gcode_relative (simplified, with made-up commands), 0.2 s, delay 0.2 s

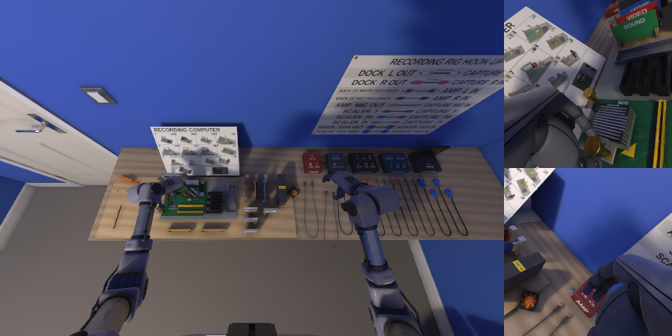R 432 -331 246, 0 0 -100, 96 26 0, 62, tips 15 8 124, 24 85 125, 5 85 125, -11 40 66, -27 38 59. L 466 359 84, 0 2 -100, -74 68 1, 8, tips 14 -31 124, 22 -64 126, 5 -44 65, -12 -41 57, -27 -38 53. Base. Head 0 66. Camera 220 0 926, 41 0 -91, 0 -100 0

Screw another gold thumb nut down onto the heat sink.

T1 G91 G1 X0.0 Y0.0 Z0.0 A0.0 B0.0 C0.0 S61.9
T2 G91 G1 X0.6 Y-1.5 Z0.0 A-0.2 B0.0 C-25.5 S0.0
T2 M100 (thumb) -0.2 1.8 0.5
